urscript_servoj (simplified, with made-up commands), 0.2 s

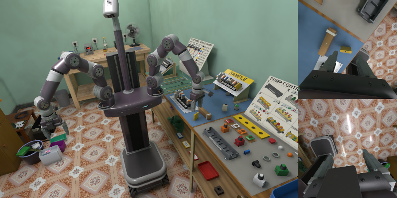R joints 60 5 32 97 0 46 -60, 240 -497 140, 0 0 -100, 0 -100 0, 94. L joints 40 6 28 111 0 35 161, 305 391 109, 0 0 -100, 36 -93 0, 59. Torso joints 644. Base. Camera 1147 -147 776, -84 21 -51, 30 95 -10
right: servoj([1.0411, 0.0941, 0.5592, 1.6918, -0.0009, 0.7981, -1.0406])
right: rq_move(0)
left: servoj([0.6914, 0.1122, 0.4830, 1.9391, 0.0019, 0.6104, 2.8159])
left: rq_move(94)
set_torso([0.644])
set_base([0.000, 0.000, 0.0000])

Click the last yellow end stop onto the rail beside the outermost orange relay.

left: servoj([0.6997, 0.1380, 0.5106, 1.9395, 0.0012, 0.5570, 2.8256])
